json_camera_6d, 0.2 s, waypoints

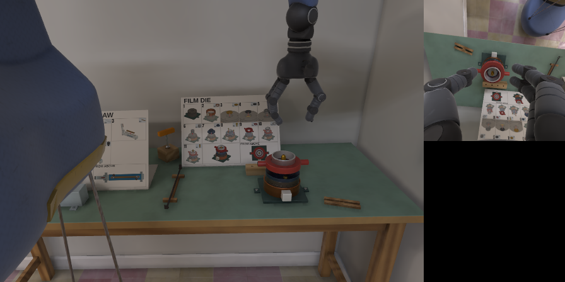R 236 -74 821, 4 92 40, -100 5 -2, 69, tips 0 -47 176, 15 45 178, -15 45 178. Base. Camera 1410, -4 -91 -41
{"arm": {"position": [0.236, -0.074, 0.821], "rotation": [0.036, 0.397, -0.917, -0.999, 0.048, -0.018], "gripper": 0.069, "thumb": [0.000, -0.047, 0.176], "index": [0.015, 0.045, 0.178], "middle": [-0.015, 0.045, 0.178]}, "base": [0.000, 0.000, 0.000]}

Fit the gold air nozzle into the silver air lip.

{"done": true}
